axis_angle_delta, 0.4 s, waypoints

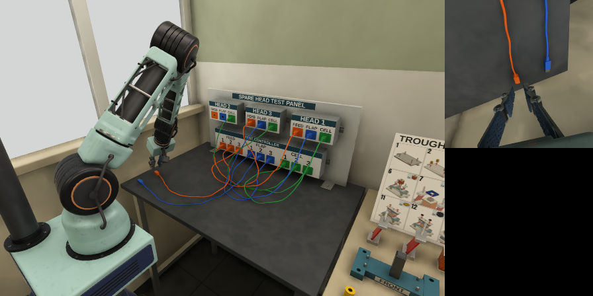R 433 336 62, 14 56 -82, -97 23 0, 25. Base. Camera -134 -508 570, 71 57 -41, 62 -79 -3

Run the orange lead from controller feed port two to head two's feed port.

position: 0.1 0.1 -1.2; rotation: -0.16 0.71 -0.69 0.7
base: 0.0 0.0 0.0
